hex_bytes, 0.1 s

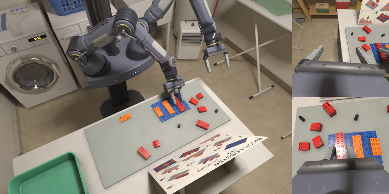R 163 848 591, 28 79 -55, -89 0 -46, 39. L 394 745 739, 25 64 -72, -94 0 -33, 110. Base. Camera 1748, -2 81 59, 100 2 0

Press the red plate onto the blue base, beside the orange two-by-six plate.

800800800800800800E06800800800800800800000800800800
